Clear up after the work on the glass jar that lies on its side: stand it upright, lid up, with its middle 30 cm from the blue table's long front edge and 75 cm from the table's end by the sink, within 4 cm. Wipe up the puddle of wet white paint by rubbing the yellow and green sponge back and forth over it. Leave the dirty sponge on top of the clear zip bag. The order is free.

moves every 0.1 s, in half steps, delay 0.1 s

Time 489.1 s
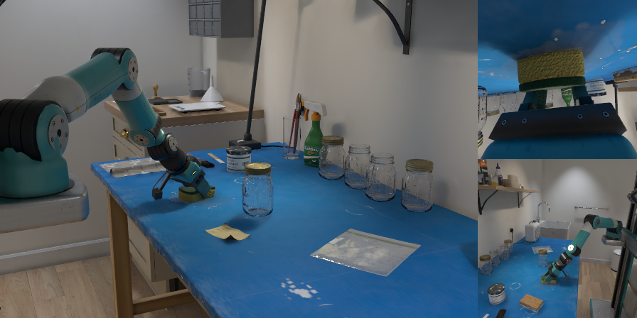C515 R473627643548576544432500573042e428532571

R567504526
R527504493
R493504459
R466506428
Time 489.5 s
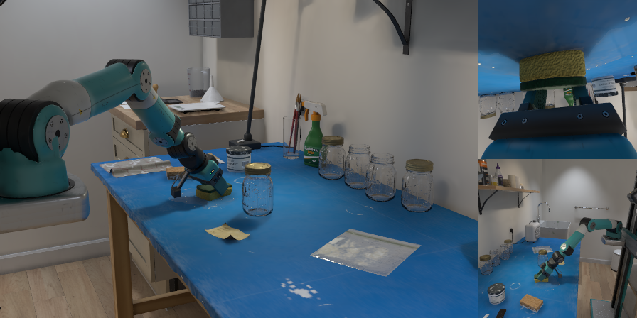C515 R483627645548576545432500573042e436538570

R452506412
R453506416
R467506434
R501506470
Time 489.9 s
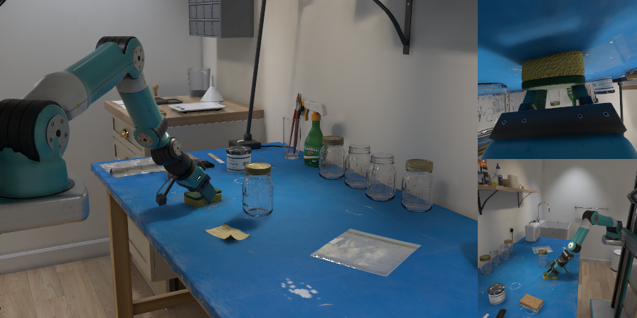C515 R474627629548575545432500573042e433526568

R536506502
R568506522
R583504532
R579506531
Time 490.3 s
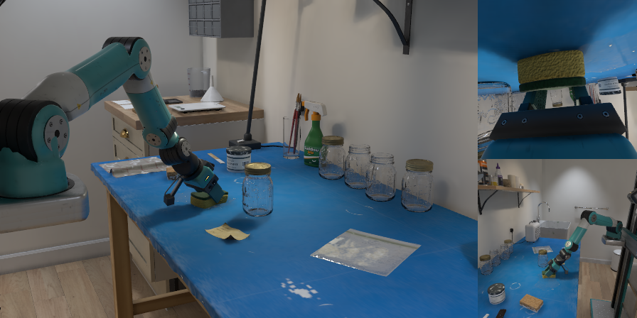C515 R483627630548576544432500573042e437526567

R563504526
R537504514
R517504506
hold
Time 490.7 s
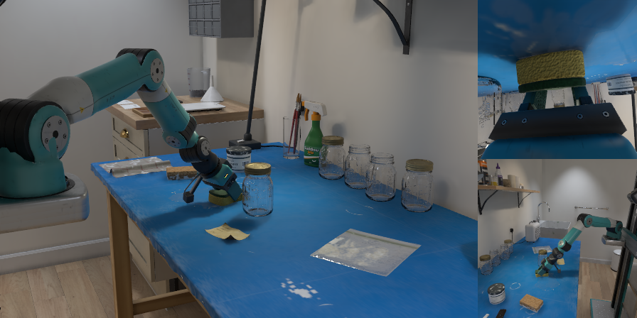C515 R493627635547576544432500573042e443532566

hold
hold
hold
hold
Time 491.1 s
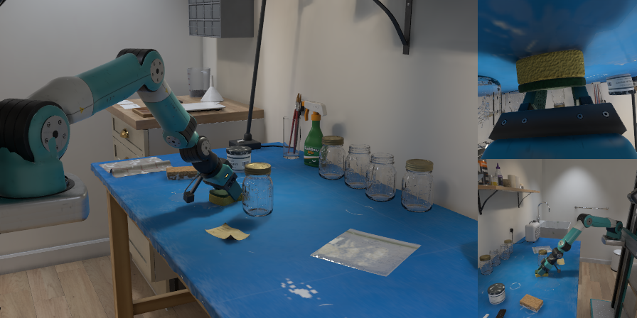C515 R493627635548576544432500573042e444533566

hold
hold
hold
R504486500
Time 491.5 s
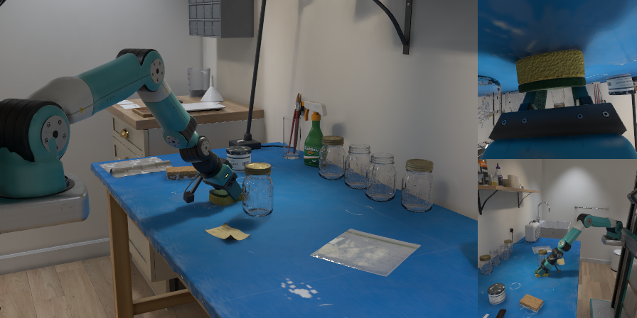C515 R493627635548576544432500573042e444533566

R504462498
R507432495500502500500
R507406491500504500500
R512392485500506500500
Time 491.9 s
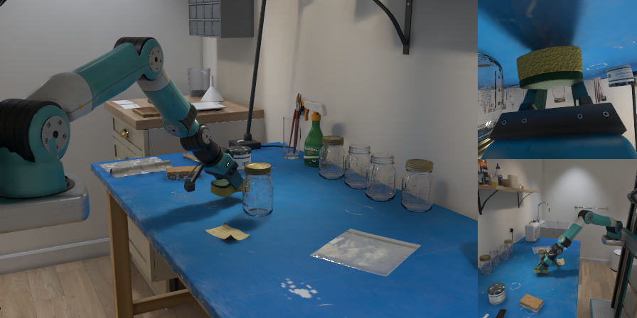C515 R494616634548576544433500574042e443526564

R521384478500508500500
R530388467500508500500
R537396456500508500500
R554416438500510500500
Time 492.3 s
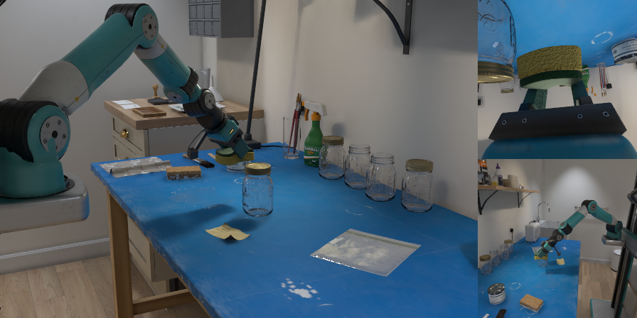C515 R499592628550576541437500577042e442509556

R565444425500510500500
R574466414500510500500
R575482410500510500500
R579496407498512500500
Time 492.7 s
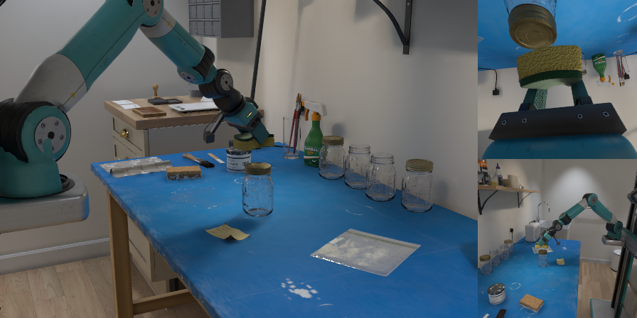C515 R513581611553576538443500582042e447497545

R579504407500512500500
R577512408500510500500
R577514406500512500500
R579522409500512500500
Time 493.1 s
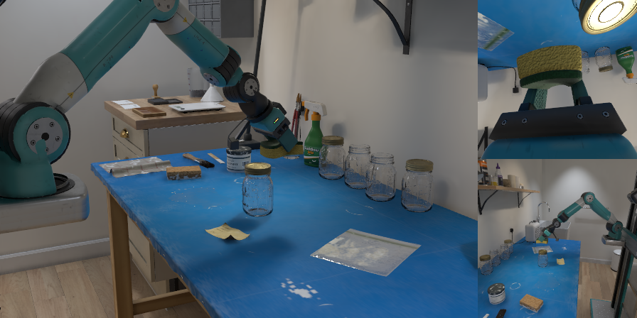C515 R530582590556576533449500586042e456495535

R579526409500512500500
R579532411500510500500
R579538413500510500500
R576548418500510500500
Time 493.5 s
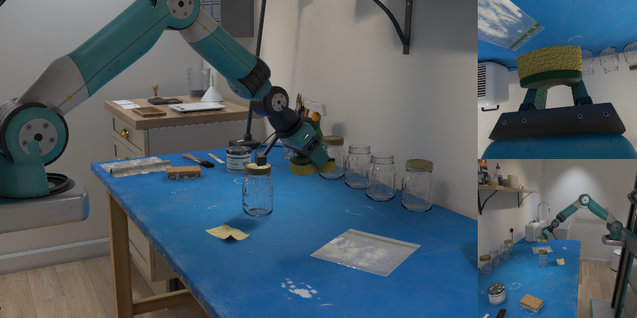C515 R547588570559576528457500590042e467498527

R574554422500510500500
R573560426498510500500
R571568428500508500500
R564578435500508498500
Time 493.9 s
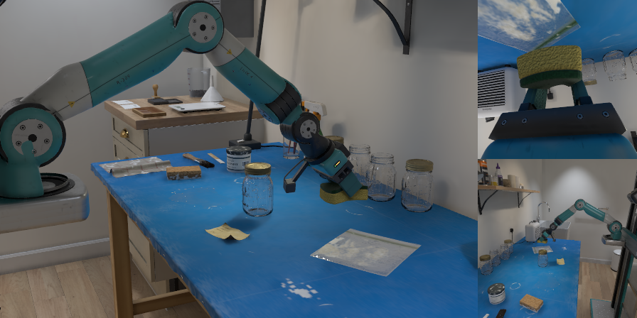C515 R563601554560576524464500593042e479508520

R553586446500508498500
R534584468
R520576480500502500500
R507556493
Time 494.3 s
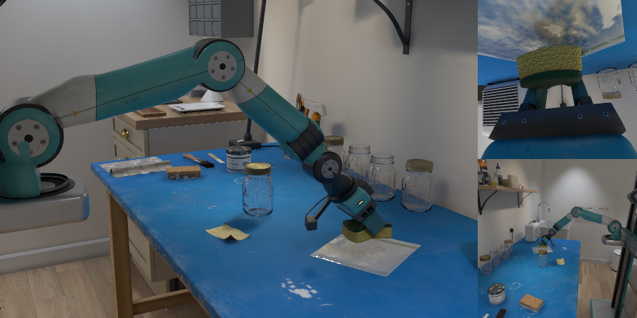C515 R573619543561576521467500595042e489525515

R502538496
R500516500
hold
hold
